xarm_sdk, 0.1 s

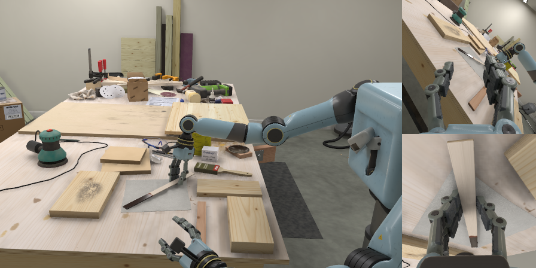R 697 -253 15, 17 18 -97, -73 68 0, 23. L 673 254 131, 57 -82 -2, -62 -45 65, 50. Camera 605 1017 660, 1 -94 -33, -100 -2 3
right.set_servo_cartesian([697.4, -253.4, 14.6, -179.9, 14.2, -133.1])
right.set_gripper_position(186)
left.set_servo_cartesian([672.8, 253.8, 131.1, 91.6, -49.7, 33.9])
left.set_gripper_position(406)

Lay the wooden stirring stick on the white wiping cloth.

right.set_servo_cartesian([697.9, -253.3, 15.0, -180.0, 14.1, -133.1])
right.set_gripper_position(512)
left.set_servo_cartesian([672.9, 253.6, 131.0, 91.6, -49.7, 33.9])
